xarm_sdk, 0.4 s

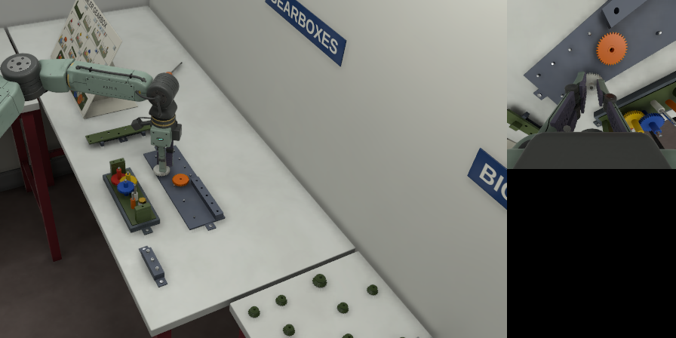R 746 -166 844, 0 0 -100, -85 -53 0, 17. Base. Camera -121 -1043 1921, 63 41 -66, 61 -78 9
arm.set_servo_cartesian([746.3, -166.2, 844.4, 180.0, 0.2, -57.9])
arm.set_gripper_position(123)
base.move(0.0, 0.0, 0.0)

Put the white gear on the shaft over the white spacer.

arm.set_servo_cartesian([746.4, -166.2, 841.9, 180.0, 0.2, -57.9])
arm.set_gripper_position(60)
base.move(0.1, -0.1, 0.0)
